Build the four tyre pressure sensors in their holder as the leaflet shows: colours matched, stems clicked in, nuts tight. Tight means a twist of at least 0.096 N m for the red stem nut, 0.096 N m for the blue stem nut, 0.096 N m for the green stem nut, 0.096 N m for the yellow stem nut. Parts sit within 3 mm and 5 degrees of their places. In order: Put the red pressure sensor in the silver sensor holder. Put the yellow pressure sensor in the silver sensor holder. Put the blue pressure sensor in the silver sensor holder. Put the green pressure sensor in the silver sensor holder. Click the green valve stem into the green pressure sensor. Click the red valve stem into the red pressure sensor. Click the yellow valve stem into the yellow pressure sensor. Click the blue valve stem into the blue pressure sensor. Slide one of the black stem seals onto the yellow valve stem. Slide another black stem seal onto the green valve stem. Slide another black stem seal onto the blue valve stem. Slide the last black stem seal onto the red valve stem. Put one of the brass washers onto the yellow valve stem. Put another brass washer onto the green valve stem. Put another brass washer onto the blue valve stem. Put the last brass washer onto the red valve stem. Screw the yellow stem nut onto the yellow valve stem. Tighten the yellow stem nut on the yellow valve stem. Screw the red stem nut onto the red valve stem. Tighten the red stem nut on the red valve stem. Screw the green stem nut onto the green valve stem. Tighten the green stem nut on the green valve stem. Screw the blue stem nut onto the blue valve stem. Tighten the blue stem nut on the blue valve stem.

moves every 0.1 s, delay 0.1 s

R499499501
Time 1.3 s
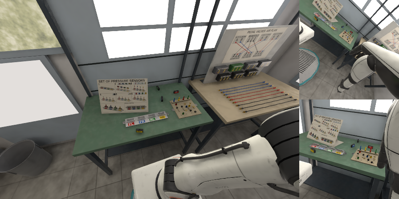C544 R646609280500600500470500595136t521485675i530648677m506649678r482650673l460647646e561532268

hold
Ri501500500m501500500r500485502l500497502
Ri503500500m502500500r501441491l502469509
Rm503500500r502416458l509424494
Ri503501500r503428424l511413455
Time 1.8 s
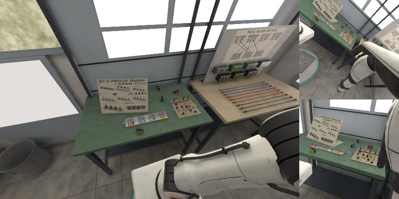C544 R646609280500600500470500595136t521485675i532648677m508649678r483590662l464610655e561532268

Rr501467433l506445432
Rr501494464l502484451
Rl501501481
Rr501500498l501502495
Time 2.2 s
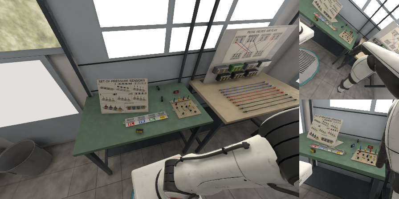C544 R646609280500600500470500595136t521484675i534648677m509649678r485557595l469554590e561532268

Rl500502495 B500495500
Rl500501496 B499482500
B499467500
B498454500
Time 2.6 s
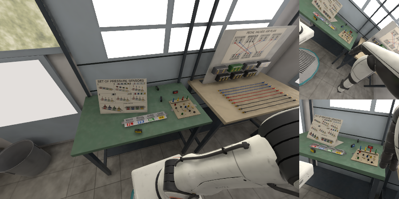C544 R646609280500600500470500595136t521484675i534648677m509649678r486557594l469556585e562532268

B498449501
B498451501
B498460500
B499474500
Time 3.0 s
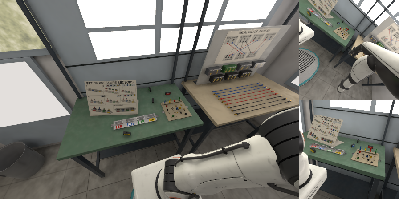C544 R646610280499600500470500595136t521484675i534648677m509649678r486557594l469556585e560532267

B500489500
hold
R497499500
hold
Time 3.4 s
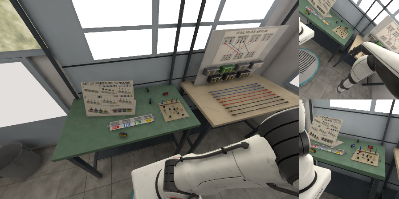C544 R646609280500600500470500595136t521484675i534648677m509649678r486557594l469556585e561532268

hold
hold
hold
hold
R499501501
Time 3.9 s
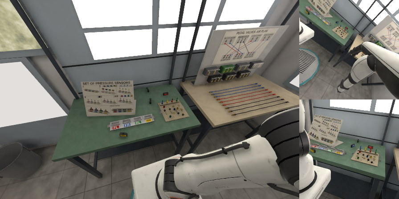C544 R646610280500600500470500595136t521484675i534648677m509649678r486557594l469556585e561532268

R499507501e500507500
R498514501e500515500
R498520501e500520500
R499524500e501521500
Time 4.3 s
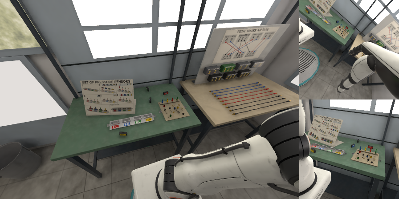C544 R646610280500600500470500595136t521484675i534648677m509649678r486557594l469556585e561532268

R499524500e501521500
R499521501e500520500
R499518501e500520500
R498518501e500520500
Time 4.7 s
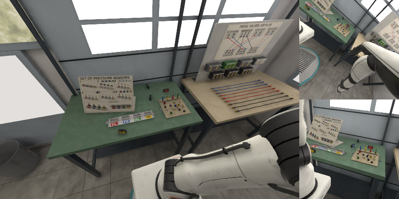C544 R646611280500600500470500595136t521484675i534648677m509649678r486557594l469556585e561532268

R498518501e499520500
R499519501e500520500
R499520500e500520500
R499520500e500520500
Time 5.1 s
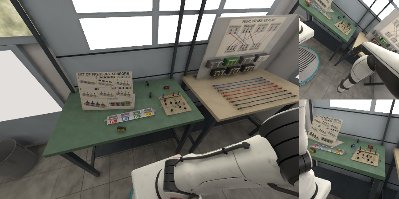C544 R646611280500600500470500595136t521484675i534648677m509649678r486557594l469556585e561532268

R499519501e500520500
R499516501e500520500
R499510501e499517500
hold
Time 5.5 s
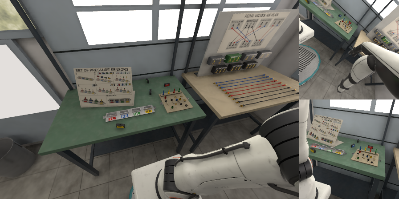C544 R646610280500600500470500595136t521484675i534648677m509649678r486557594l469556585e561532268

hold
hold
hold
hold
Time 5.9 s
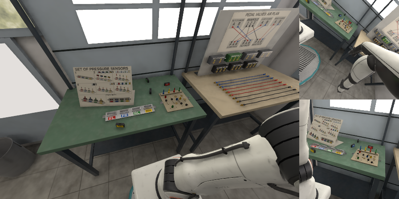C544 R646610280500600500470500595136t521484675i534648677m509649678r486557594l469556585e561532268

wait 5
R498499501
R497499501
hold
hold
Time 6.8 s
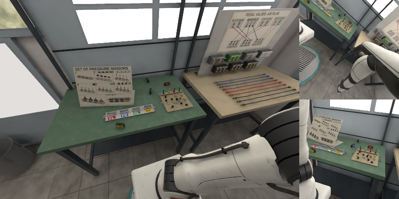C544 R646610280500600500470500595136t521484675i534648677m509649678r486557594l469556585e561532268

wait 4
R494498509t500505502i500494501m500494500
R489497520t500511502i500489501m500489500
R483496532t500511501i500489500m500488500
R478495539t500512500m500488500
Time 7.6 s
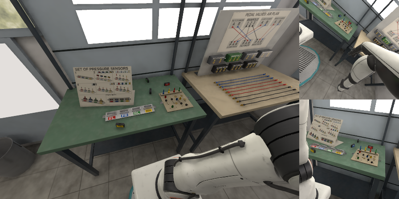C544 R643609285500600500470500595126t522492677i534638680m509641678r486557594l469556585e556530270

R474495544t500510500i500494499m500488500
R473496546t500511500i500489500m500488500
R474497547t500512500i500488500m500488500
R474497548t500510500i500489500m500488500
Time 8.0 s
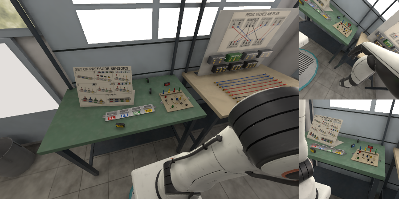C544 R632608304500600499470501595100t522505677i534627678m509626678r486557594l469556585e545528274

R473498547t500510500i500489500m500488500
R473499546502501500500t500510500i500488500m500488500
R473499547t500509500i500488500m500488500
R474500547t500509500i500488500m500488500
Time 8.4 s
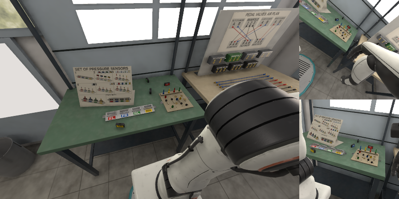C544 R621607325500600499470501596072t522518677i534612678m509611678r486557594l469556585e536527275

R474501547t500509500i500488500m500488500
R473502548t500510500i500494500m500495500
R474502547t500510500i500494500m500496500
R474502547t500502499m500497499r500500499l501500499
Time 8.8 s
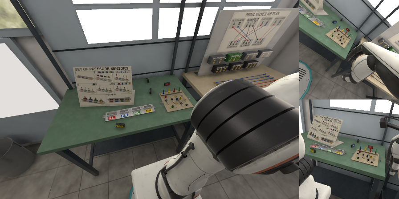C544 R610608345499600498470501595049t522530677i534600678m509599678r486557594l469556585e533527274

R474503547t501512497i499490498m500491497r500501497l501500497
R474504546t500503500i500499500m500499500r500501500l501500500
R474505547502501500500t500510499i500496499m500497500r500501499l500500499
R474506547t499496502i501504501m500504502r500500502l500500501
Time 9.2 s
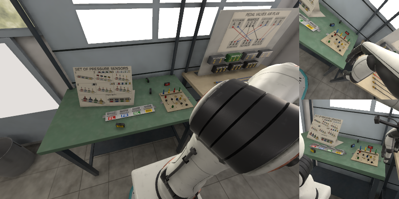C544 R599610365500600498470502596035t522538676i533594678m509594677r486557593l470556584e534527276

R474506547t499498501r500500501
R474505546
R474506545
R474507546
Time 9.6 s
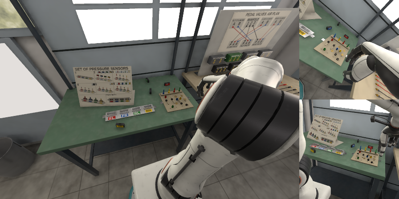C544 R587613385500600498471502596039t521536677i534597678m509596678r486557594l470556584e537527281

R475508546
R475508546
R474509546
R474509546
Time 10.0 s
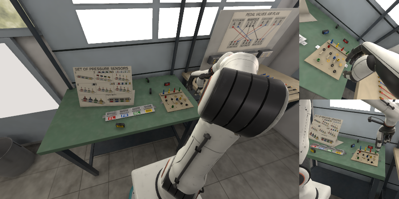C544 R576616405500600498471502596039t521536677i534597678m509596678r486557594l470556584e541529291

R475510545
R475510545502501500500
R475511546
R475511545
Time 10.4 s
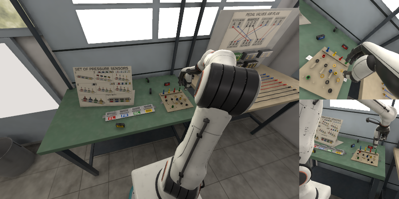C544 R565621425500600498472502596039t521536677i534597678m509596678r486557594l470556584e543534305

R475512545
R475513545
R476514545
R476514544
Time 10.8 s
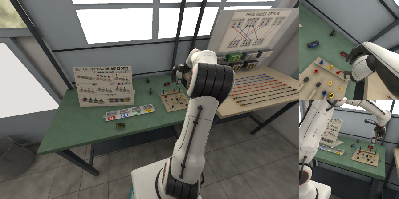C544 R554627445500600498472502596039t521536677i534597678m509596678r486557594l470556584e543542321

R477514542
R479514539
R483511531
R488508522
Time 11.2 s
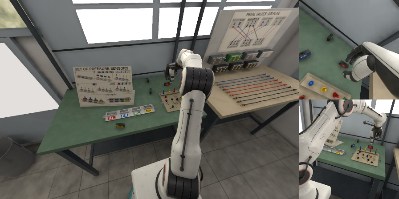C544 R545633463500600498472502596039t521536677i534597678m509596678r486557594l470556584e541553334

R494503511
R499501503502501500500
hold
hold
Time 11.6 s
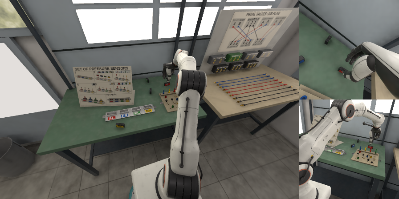C544 R542635467500600499473501596039t521536677i534597678m509596678r486557594l470556584e541554336

hold
hold
R501498498
hold
R501498498
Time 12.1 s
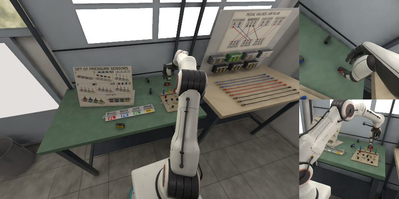C544 R543635467500600500473500596039t521536677i534597678m509596678r486557594l470556584e541554336

hold
R500499499
hold
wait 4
R502504497
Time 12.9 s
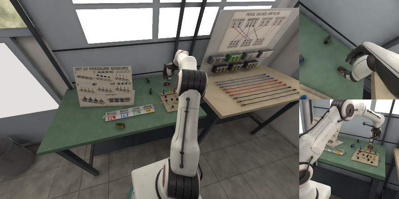C544 R543635467500600500473500596039t521536677i534597678m509596678r486557594l470556584e541554336

R505510496
R505515497501499500500
R503516498
R500514498500500500500
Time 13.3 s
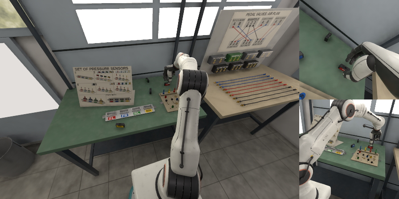C544 R544641466500600500472500596039t521536677i534597678m509596678r486557594l470556584e542554336

R500511499
hold
R500501499
hold
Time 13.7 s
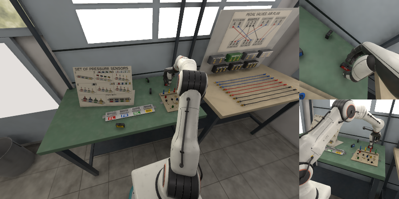C544 R545644466500600500472500596039t521536677i534597678m509596678r486557594l470556584e542555337

Rt500504500i500497500m500497500
Rt500507500i500494500m500495500
Rm500495500
Rt500505500i500494500m500495500
Rt500505500i500494500m500495500
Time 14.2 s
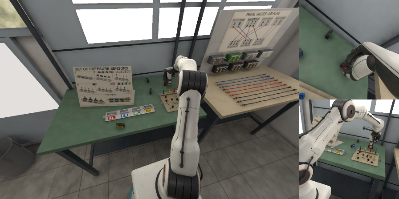C544 R545644466500600500472500596027t521543677i534591678m509592678r486557594l470556584e542555337

Rt500505500i500494500m500495500
Rt500505500i500494500m500495500
Rt500505500i500494500m500495500
Rt500501500i499499500m500495500
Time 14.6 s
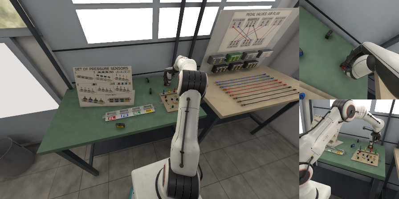C544 R545644466500600500472500596016t521548677i534585679m509586678r486557594l470556584e542555337

Rt500504499i499497499m500498499
Rt501510497i499495498m500497498r500500497l500500498
Rt501516495i499492498m500495497r500500496l501500496
Rt501517495m500494497r500500496l501501496
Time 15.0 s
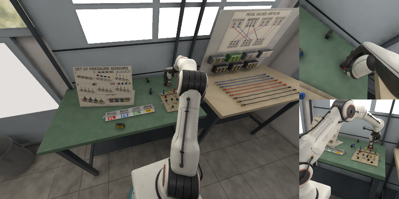C544 R545644466500600500472500596014t521548677i534583678m509584678r486557592l470556583e542555337

Ri498491497m500492497r500500496l501501496
Rr500500496l501501497
Rr500501496l501501497
Rt502516495r500501496l500501497
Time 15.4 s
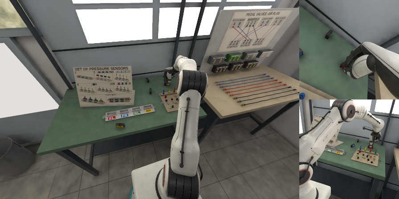C544 R545644466500600500472500596013t521549677i534583678m509584678r486557587l470557578e542555337

R499497499
R499490498500501500500r499501496l500501497
R496483496500503500500
R485482487500507500500r500501497l500501497
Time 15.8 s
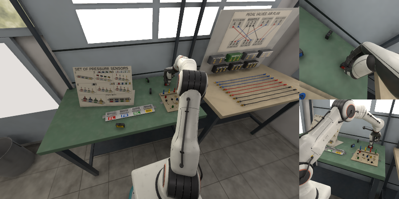C544 R544641466500600500473500596013t521549677i534583678m509584678r486558583l469558575e541553335

R472485477500511500500r500502497
R465487469501513499500
R464489464500513499500
R464490460500512500500
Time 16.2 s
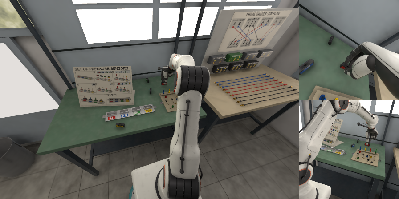C544 R533636456500600501490499599013t521549677i534583678m509584678r486560580l469559573e534541321

R466491459499511500500
R467491458499510500500
R469491458499508500500
R469491457499507499500
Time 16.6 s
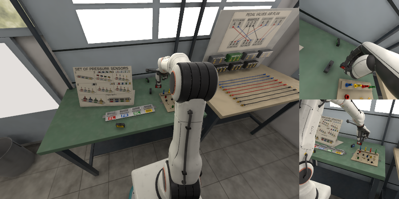C544 R518632438499600502507498600013t521549677i534583678m509584678r486560580l469559573e528532304

R469491457498506499500
R469492458498504500500
R468492459498503500500
R467493459499502500500
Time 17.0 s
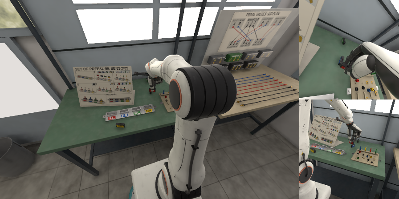C544 R505628420500600503515497599013t521549677i534583678m509584678r486560580l469559573e527528289

R466494460499501500500
R464496461
R462498463498499500500
R461499465498497500500
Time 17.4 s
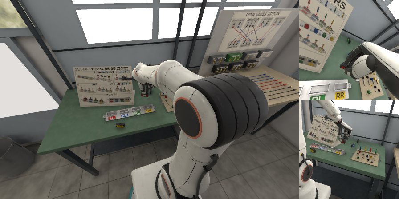C544 R490626403500600503517496599013t521549677i534583678m509584678r486560580l469559573e528527279

R459500467498495501500
R457503469498494501500
R455504471499494501500
R455506473499492500500
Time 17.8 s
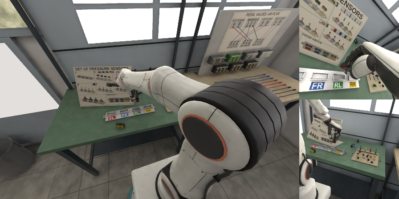C544 R471627389500600503510497599013t521549677i534583678m509584678r486560580l469559573e529527276

R454508475499491500500
R453509478499489501500t503516495i499492497r499501499
R453509480499488501500
R455510482499488501500
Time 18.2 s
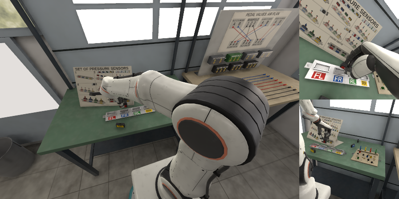C544 R451630379501600503496497600013t521549677i534583678m509584678r486560579l469559572e525527279

R457510485499488501500
R467508489499489502500
R476506492499492502500
R488503496500496501500
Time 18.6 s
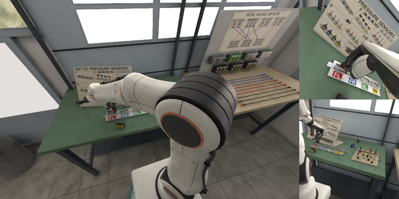C544 R435634373500600503480497598013t522549677i534583678m509584678r485561579l469559572e519528282

R497501499500498501500
R501499500
hold
hold
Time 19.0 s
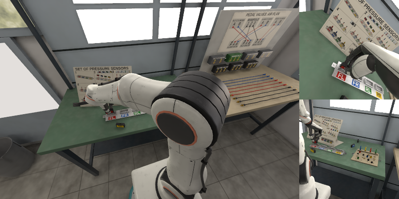C544 R433635373499600503477497597013t522549677i534583678m509584678r485561579l469559572e519528283

hold
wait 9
R505503501500500499500
R507507503
R506510502500500499500
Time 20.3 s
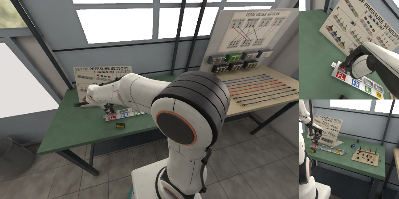C544 R434637374500600503477498597013t522549677i534583678m509584678r485561579l469559572e519528283

R503510500
R501510499
R501509500
R501505500
